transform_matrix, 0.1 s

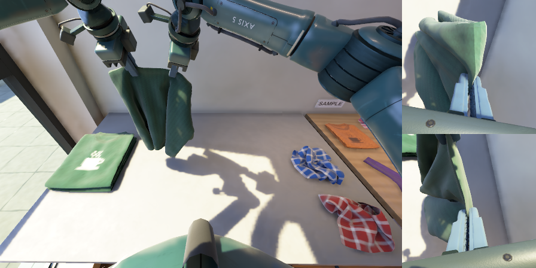R 589 85 1238, 47 34 -81, 87 -1 50, 4. L 585 199 1244, 50 -7 -86, 86 0 50, 5. Base. Head 0 41. Camera 114 0 1404, 75 0 -66, 0 -100 0
right matrix: -0.162 0.868 0.470 0.589 0.940 -0.008 0.340 0.085 0.299 0.497 -0.815 1.238; gripper: 0.004
left matrix: 0.033 0.865 0.501 0.585 0.998 0.002 -0.069 0.199 -0.061 0.502 -0.863 1.244; gripper: 0.005
base: 0.000 0.000 0.000
head: -0.001 0.722

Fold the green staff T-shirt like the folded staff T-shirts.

right matrix: -0.163 0.867 0.470 0.589 0.941 -0.007 0.339 0.084 0.297 0.498 -0.815 1.239; gripper: 0.001
left matrix: 0.031 0.864 0.502 0.584 0.998 0.004 -0.069 0.200 -0.061 0.503 -0.862 1.244; gripper: 0.000
head: -0.001 0.723
